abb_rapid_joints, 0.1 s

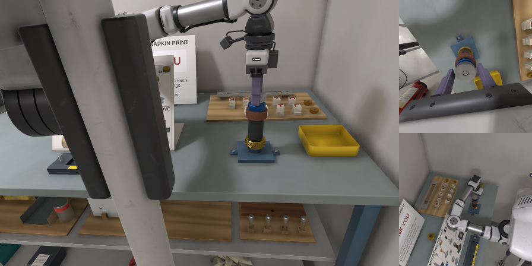R joints -9 97 78 114 78 98 -6, 525 -331 180, 0 -1 -100, 98 -19 0, 53. Torso joints 672. Base. Camera -75 -261 407, 87 13 -48, 11 -99 -7
MoveAbsJ [-8.9,97.5,77.7,114.4,78.2,97.6,-6.1], vmax, fine, tool0;
g_MoveTo 52.7;
Set_torso [671.6];
Set_base [0.0,0.0,0.0];

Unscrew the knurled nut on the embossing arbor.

MoveAbsJ [-8.7,96.5,77.2,114.5,79.0,98.5,24.7], vmax, fine, tool0;
Set_base [0.0,-0.1,0.0];
